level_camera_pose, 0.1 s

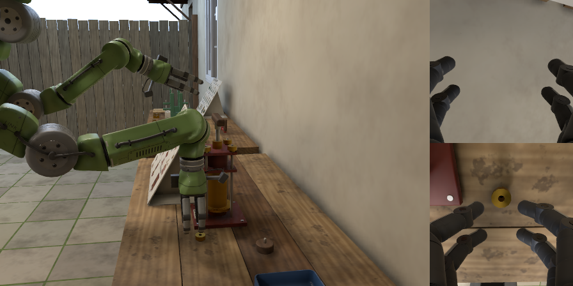R -57 432 829, 0 100 -1, 15 0 -99, 36, tips 18 -26 146, 18 26 146, -18 26 147, -18 -26 147. L -85 113 1191, 80 41 43, -47 0 88, 102, tips 19 59 146, 18 -59 147, -18 -59 147, -18 58 147. Base. Camera 482, 0 25 97, 100 0 0
R486608457500600499515500401036t500500500i500500500m500500500r500500500 L479528548580541543453500588102t500500500i500500500m500500500r500500500 B500500500

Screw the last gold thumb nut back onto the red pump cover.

R486611457500600500514500401036r500501500 L479528548581541543453500588103
